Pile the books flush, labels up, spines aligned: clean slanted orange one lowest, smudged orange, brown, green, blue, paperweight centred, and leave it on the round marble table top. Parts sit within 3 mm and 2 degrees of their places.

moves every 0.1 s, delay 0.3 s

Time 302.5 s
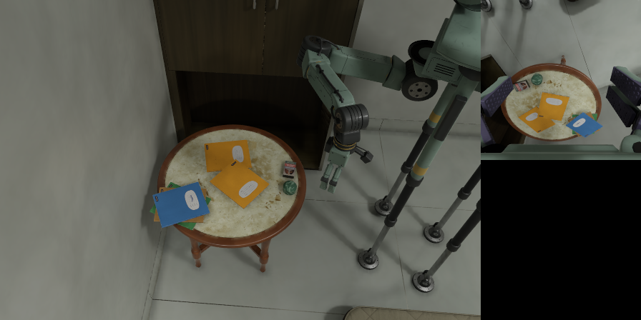C553 R574769437500600500452500412120e560724525

hold
B501499502
B502498508
B504496516
B506494524
B509492532
B511490539
B514488547
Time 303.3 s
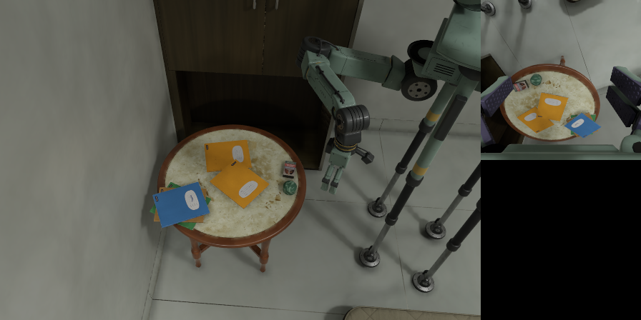C553 R575769435500600500454500411120e559724523

B515487554
B517486561
B519484567
B520483570
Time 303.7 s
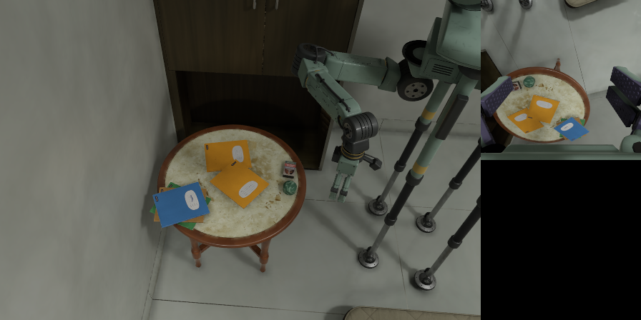C553 R579769428500600500464500407120e554724513

B522482575
B522481579
B524480583
B524480585
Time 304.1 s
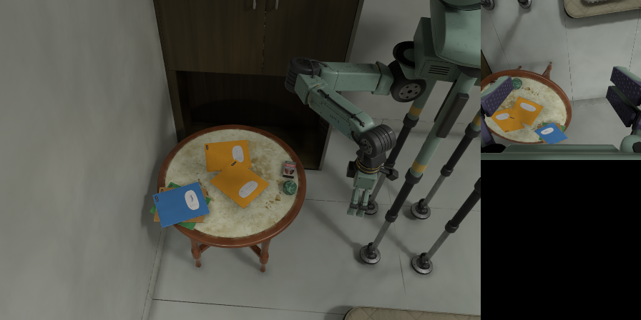C553 R588769416500600500482500402120e548724495

B525480584
B524480584
B525480586
B524480585
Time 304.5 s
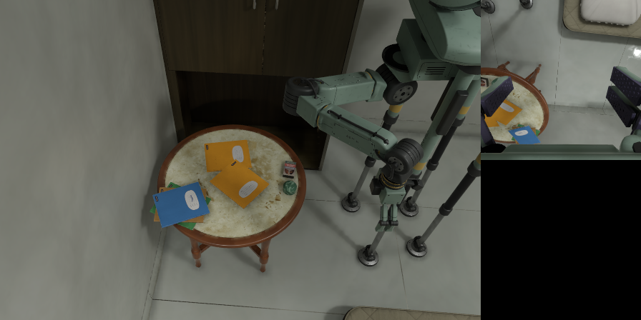C553 R603769404500600500505500400120e545724472

B523481582
B522481579
B522482575
B521482573
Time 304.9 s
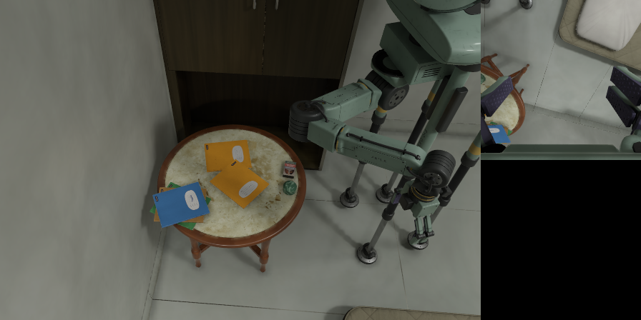C553 R621769395500600500529500404120e548724447

B519484566
B517485561
B516487556
B514488550
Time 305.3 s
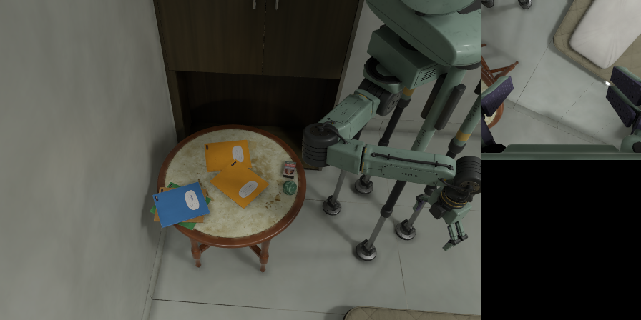C553 R638769391500600500550500413120e556724426

B512490543
B510491535
B507493526
B505495519
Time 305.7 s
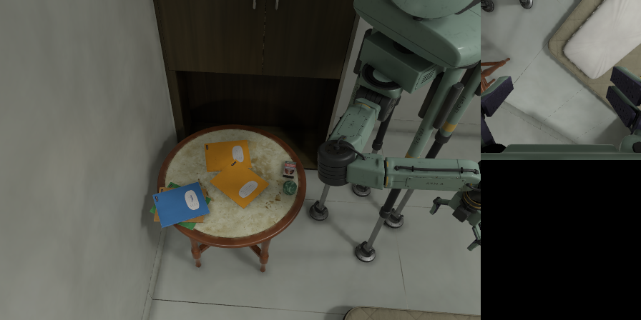C553 R651769390500600500563500422120e565724412

B503497511
hold
hold
hold
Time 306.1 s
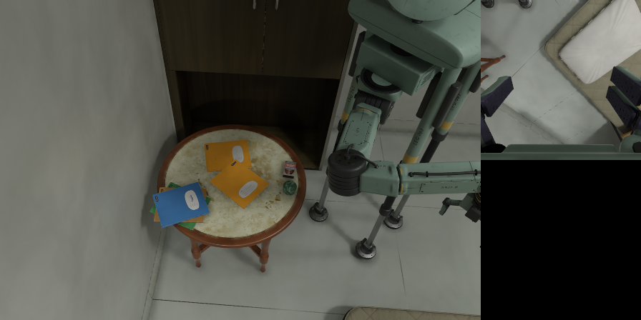C553 R658769391500600500569500428120e570724405

hold
R500498500
R500492500e500492500
R500486500e500485500
R500484500e500483500
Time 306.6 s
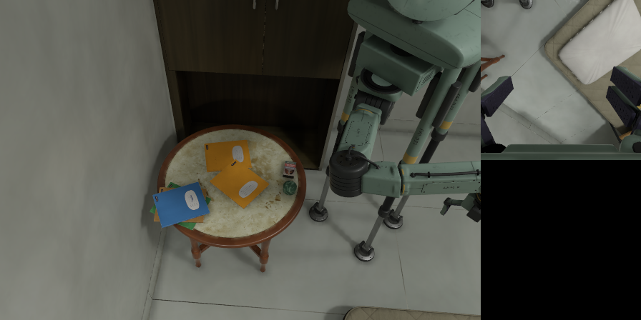C553 R658769391500600500570500428120e570724404

R500489500e500488500
hold
hold
hold
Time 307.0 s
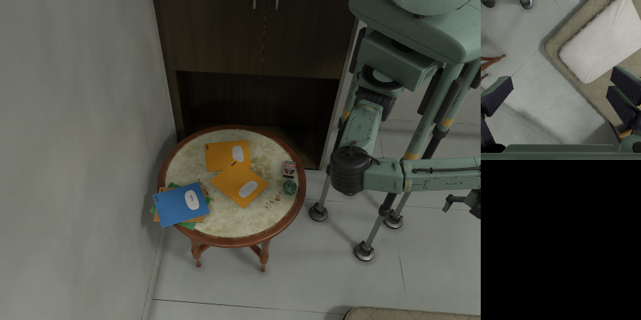C553 R658764391500600500570500428120e570719404

R489486504497496497500
R476471508494492494500e467492519
R464456511489488492500e451479534
R459448513486486491500e447481542
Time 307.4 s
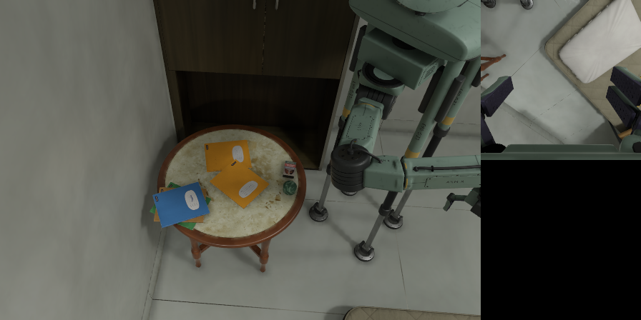C553 R658763391500600500570500428120e570718404

R451438515481484490500e441494550
R446435518478484489500
R441433519473484489500
R439434521471485489500
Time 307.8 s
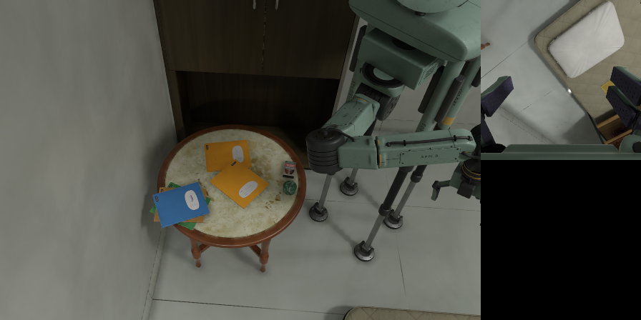C553 R646747395512598487579483441120e553712417

R436438522468487488500
R433442524467489488500e466558558
R429451526466492490500e475562562
R426459527466494492500e487569554
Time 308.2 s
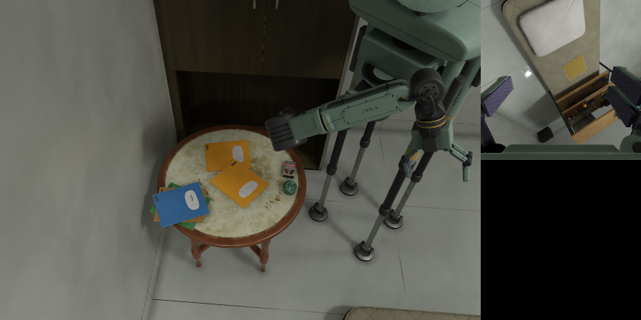C553 R623720403533584457584453472120e530722439

R426471528465498494500e503576537
R421478529461501494500e516586529
R419486530459504494500e529589520
R419492528459507493500
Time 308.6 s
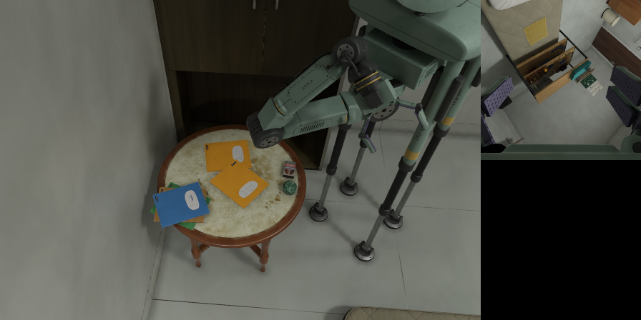C553 R594699414550550430577437509120e520747462

R419499524460510493500
R416505522460514491500
R419510519462516490500
R420515518463519490500
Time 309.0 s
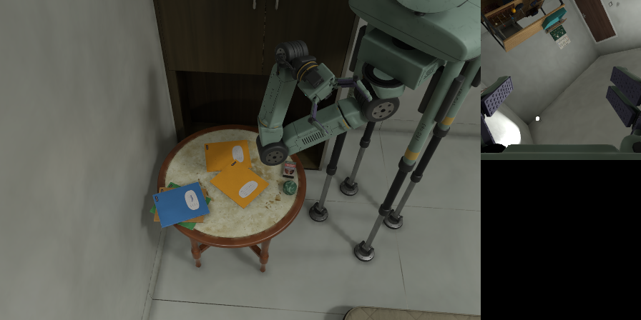C553 R563692426549501413573445541120e530782471

R420521516465522488500
R422525515467525486500
R422531514470528484500
R426534513473529483500
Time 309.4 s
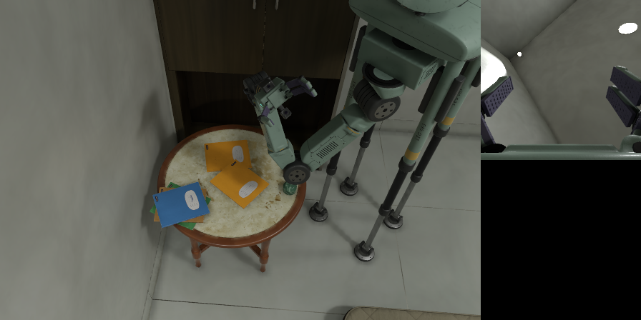C553 R529696435527448419577462550120e553807470

R430538513478531479500
R433542513481531476500
R439546513486531473500
R443549513490529471500
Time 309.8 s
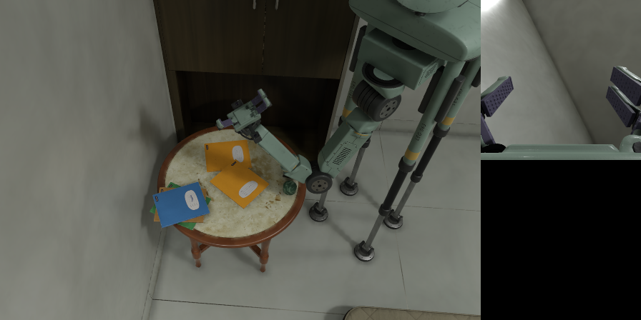C553 R499707442488417446587465535120e573818469

R454547512493526471500
R461547512494523471500
R469547511495520470500
R475553514494520467500
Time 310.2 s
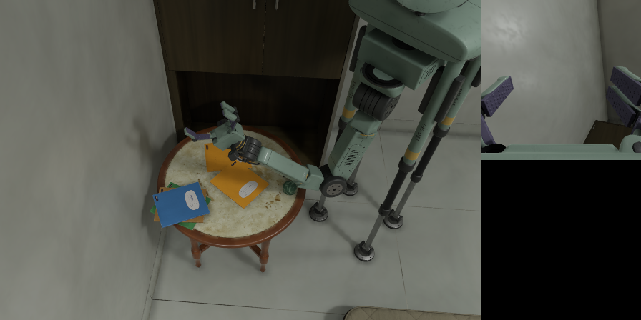C553 R474724449443421478580440508120e584822468

R481559516493521465500e522473433
R491568518492521462500e522465430
R499578520491521457500e518459433
R510582522491518455500e509461446
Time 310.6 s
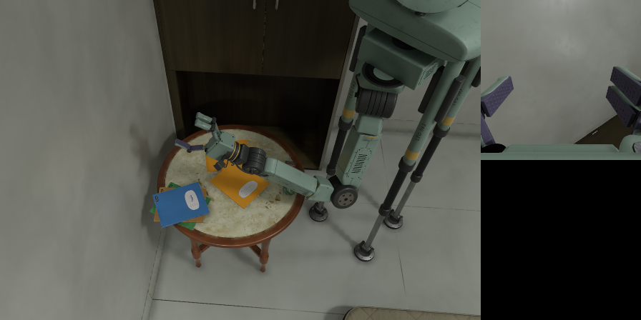C553 R460743455413450506549413493120e591819452

R518583522491515454500e499462455
R525584523490511453500e489464464
R530584524488508453500
R535584526487505454500
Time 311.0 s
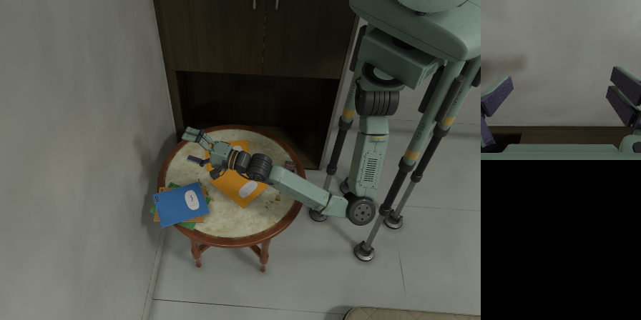C553 R459772465407505535494400496120e598805428

R539583525485502456500
R543582526483499458500
R545577525482497462500
R545569523482497467500
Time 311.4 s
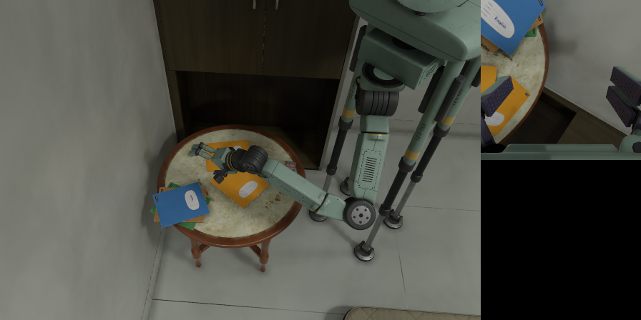C553 R471807475434564540436425514120e591793417

R541559519482497472500
R533546516484496479500
R525533513487496486500
R514517507492498493500
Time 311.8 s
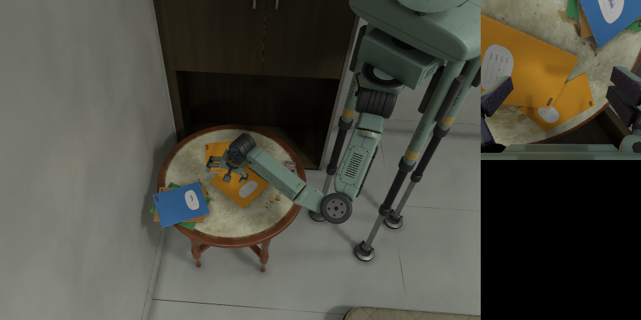C553 R489839485478596519406473523120e575789420

hold
hold
hold
hold
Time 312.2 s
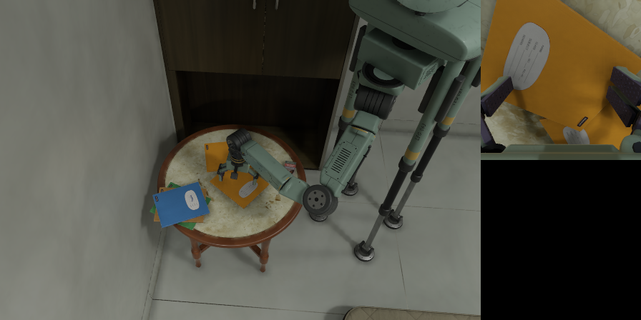C553 R500853491499600500402499521120e565790427

hold
R500501500
R501503500
R502505500
R502506500
R502506500
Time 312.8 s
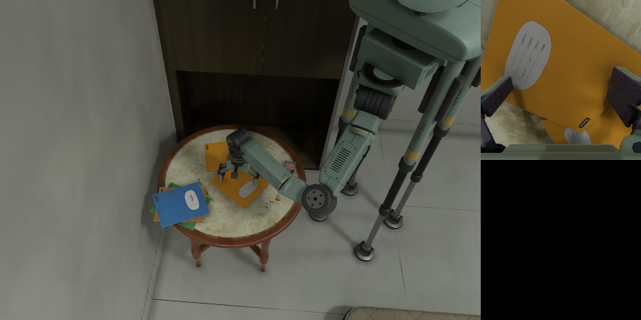C553 R500853491500600500402500522120e564790427

R502506500500499499500
R501506499
R500506499500500500500
R500499499
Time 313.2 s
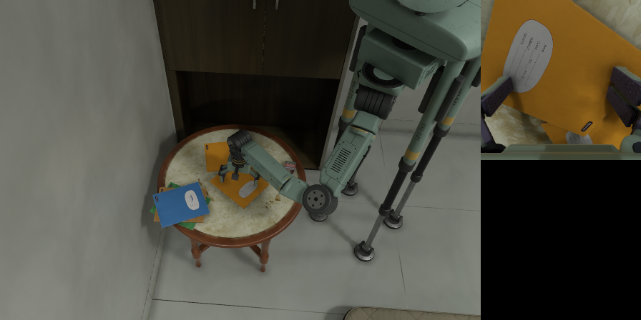C553 R501856491500600500402500522120e565791427

hold
R500500500
hold
hold
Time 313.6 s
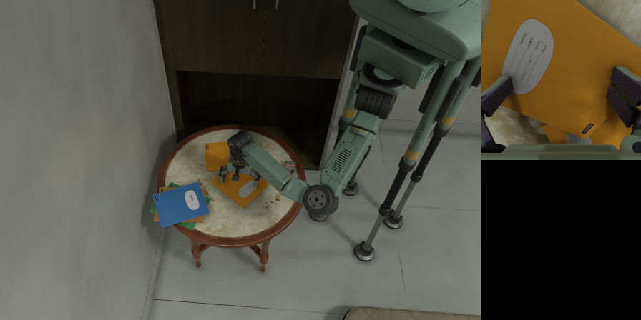C553 R501856491500600500402499521120e566791427

hold
R501502500
R501503498
R504504493
R508504485500499499500
R515506471
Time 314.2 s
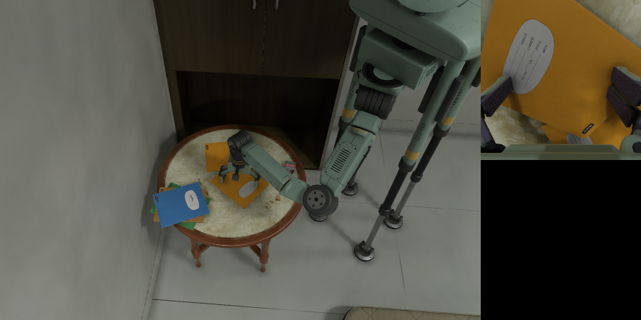C553 R501856491500600500402500521120e565791427

R519508459499498499500
R517508450
R511507449499498499500
R501505447499497499500
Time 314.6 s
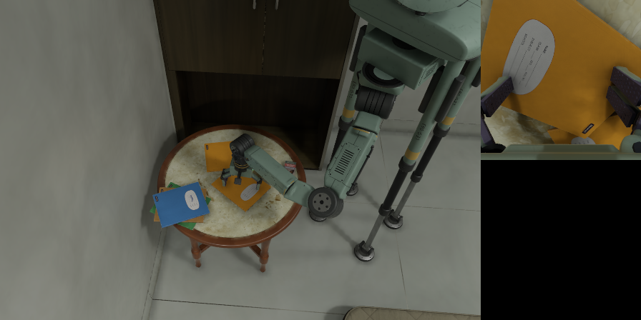C553 R504857485499600501402499520120e571791423

R492505448499496499500
R483505447499495499500
R479505449499495499500
R474505449
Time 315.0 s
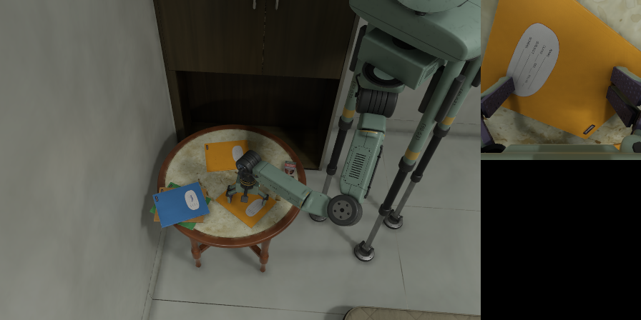C553 R508857466499600501402499518120e583787415

R472505453500498500500
R475505462
R480505471
R489505484
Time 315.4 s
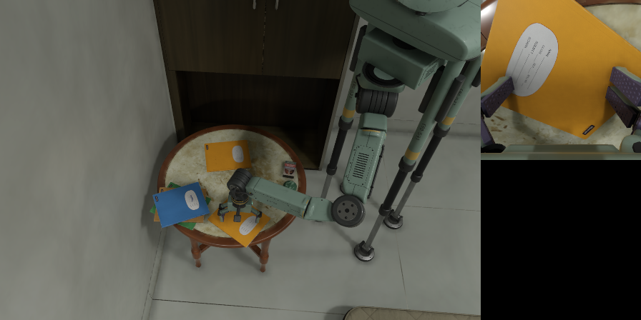C553 R500857446500600501401500512120e583782412

hold
hold
R501505498
R502505499499499500500
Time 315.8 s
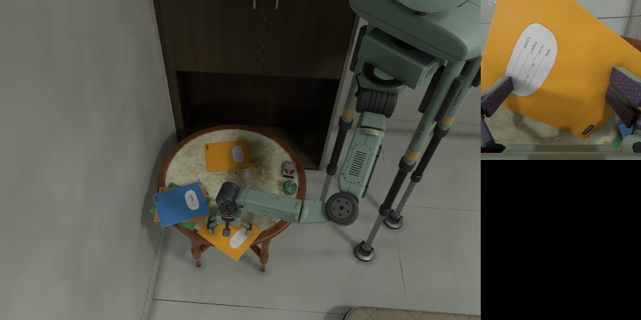C553 R492857435500600501401500511120e578780412

R503505498
R503505498500498500500
hold
hold
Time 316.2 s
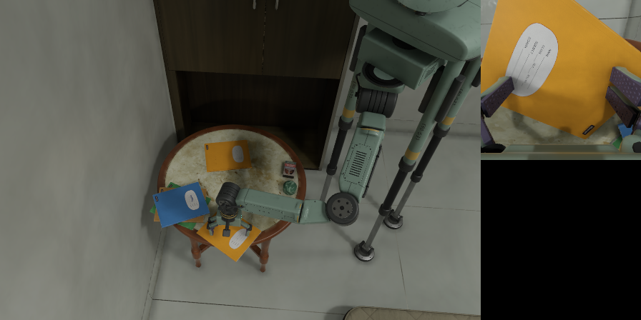C553 R492857435500600500401500511120e578780412

hold
R502505499
hold
R503505499
R504505499
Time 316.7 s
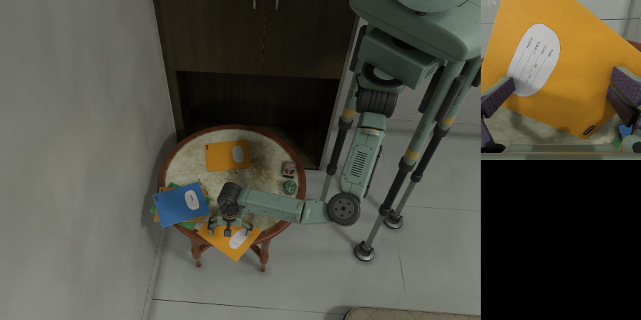C553 R493857434499600500401499510120e579780411

hold
R503505499500499498500
hold
hold
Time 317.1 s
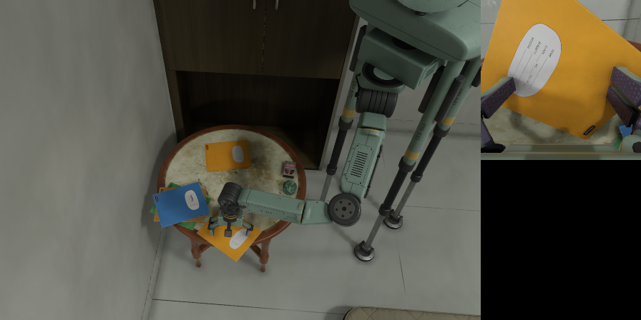C553 R493857434499600500400499510120e580780411

R502494501
R502484505
R498476521500503499500
R496476539500506500500
R496485542500507500500
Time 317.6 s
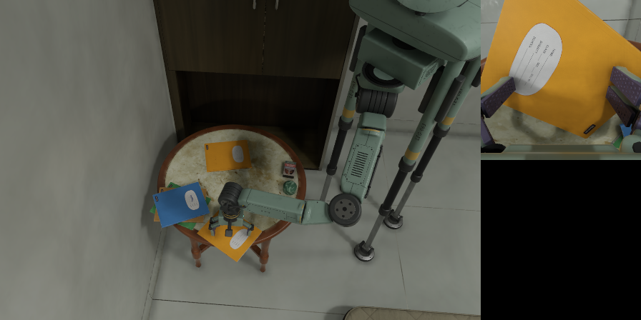C553 R494856434500600500400500509120e580780411

R498495525
hold
hold
R498500518500503500500
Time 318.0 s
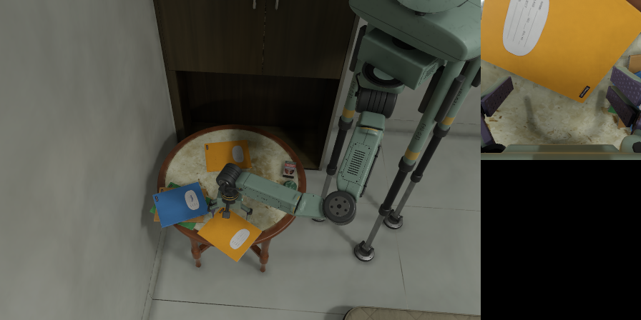C553 R493848448500600500401500516120e576777411

R497499537500506500500
R496500553500509500500
R495500559500510500500
R494500563500510500500
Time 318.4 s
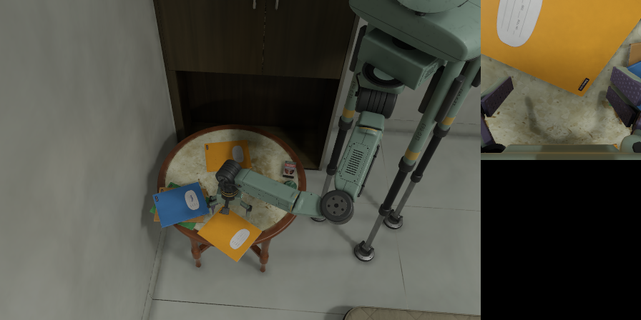C553 R492848453500600500402500519120e574778412

R494500562500510500500
R495500563500510500500
R495500563500510500500
R495500563501510500500
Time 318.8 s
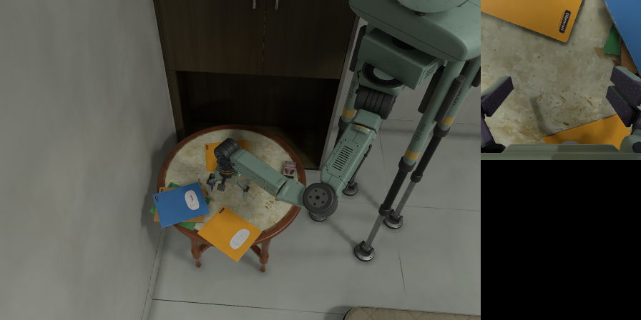C553 R490848477500600500405500532120e563779420

R495500562501510500500
R495502562501510501500
R496505559500509501500
R497514544500507500500
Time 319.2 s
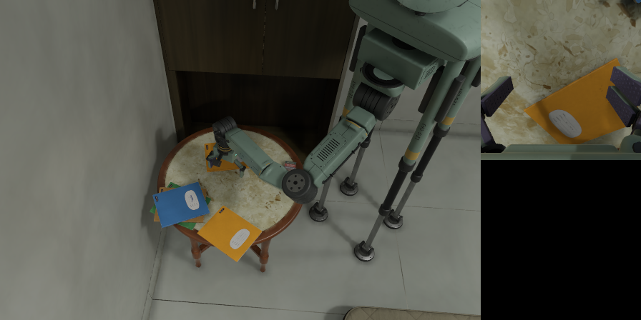C553 R488848502501600500411501546120e548780433

R497521530501505500500
R498517513
R499508504
hold
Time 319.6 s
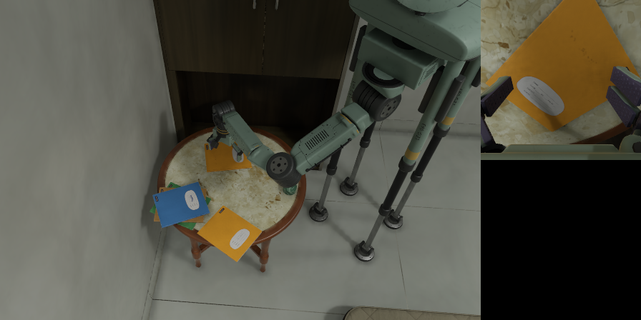C553 R486852524501600499417501556120e537780449

hold
R500507499
R500512498
R502510493500503500500
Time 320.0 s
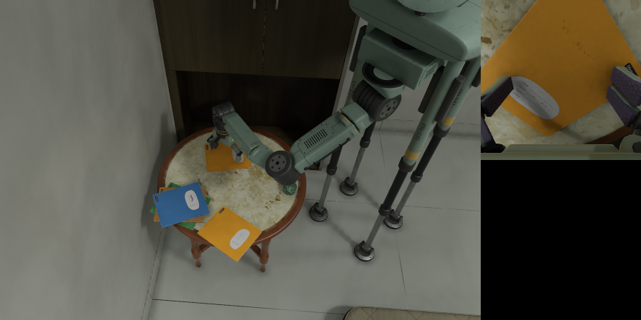C553 R486855526500600500418500557120e536782452

R505505485500506501500
R510505473499511500500
R515505462499515499500
R517504460499517499500
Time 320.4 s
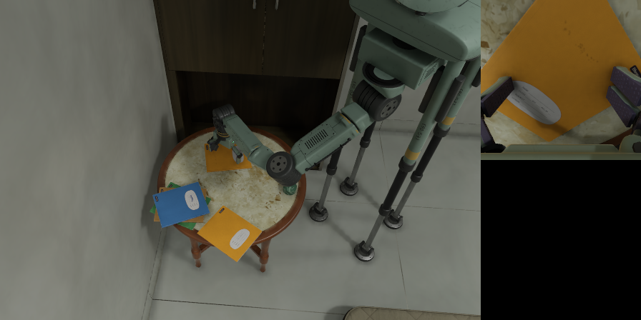C553 R486857525500600501419500559120e537783452

R517504462499517499500
R516504465499518499500
R515504466499518499500
R515504467498518499500
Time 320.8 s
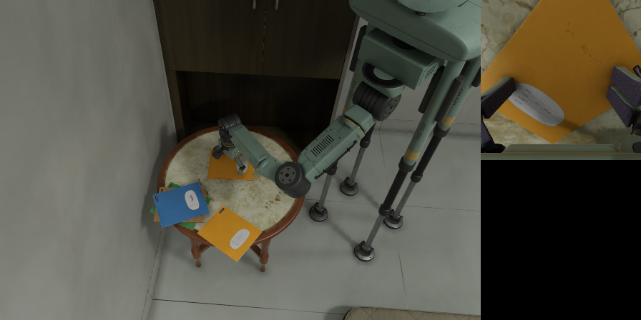C553 R492857511499600501433498574120e543781440

R515504466498518499500e517491477
R517504464498518498500e520491476
R518504460498518498500e522488474
R521504458498516499500
